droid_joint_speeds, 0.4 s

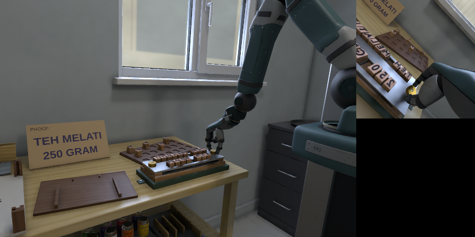R joints 88 32 137 -26 0, 94 -427 67, 0 1 -100, 4 -100 -1, 15, tips 17 26 124, 15 67 126, 7 44 70. Torso joints 626. Base. Camera 724 212 365, -56 -80 -20, -82 56 5

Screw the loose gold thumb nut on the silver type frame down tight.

[0.00, 0.00, 0.00, 0.00, 0.00, 0.90, -0.047, 0.018, 0.001, 0.046, -0.020, 0.000, 0.000, 0.000, 0.000, 0.000, 0.000, 0.000, 0.000]
